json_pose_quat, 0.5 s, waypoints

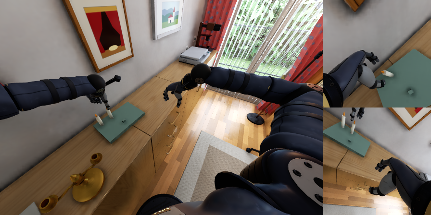R 514 -253 197, -1 0 -100, 92 39 0, 62, tips 15 8 125, 23 85 125, 7 85 125, -10 40 66, -21 39 60. L 691 95 151, 0 1 -100, -92 -39 0, 63, tips 15 -8 124, 24 -86 126, 6 -85 125, -10 -41 66, -22 -39 60. Base. Camera 144 -32 589, 64 -28 -72, -39 -92 0
{"right": {"position": [0.514, -0.253, 0.197], "rotation": [0.003, -0.551, -0.834, 0.001], "gripper": 0.062, "thumb": [0.015, 0.008, 0.125], "index": [0.023, 0.085, 0.125], "middle": [0.007, 0.085, 0.125], "ring": [-0.010, 0.040, 0.066], "little": [-0.021, 0.039, 0.060]}, "left": {"position": [0.691, 0.095, 0.151], "rotation": [0.003, -0.834, 0.552, 0.002], "gripper": 0.063, "thumb": [0.015, -0.008, 0.124], "index": [0.024, -0.086, 0.126], "middle": [0.006, -0.085, 0.125], "ring": [-0.010, -0.041, 0.066], "little": [-0.022, -0.039, 0.060]}, "base": [0.000, 0.000, 0.000]}

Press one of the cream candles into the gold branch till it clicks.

{"right": {"rotation": [0.005, -0.551, -0.834, -0.003], "thumb": [0.015, 0.008, 0.124], "index": [0.023, 0.086, 0.125], "middle": [0.007, 0.086, 0.125]}, "left": {"position": [0.691, 0.096, 0.140], "gripper": 0.045, "thumb": [0.015, -0.019, 0.124], "index": [0.024, -0.076, 0.125], "middle": [0.006, -0.075, 0.125], "little": [-0.021, -0.039, 0.060]}}
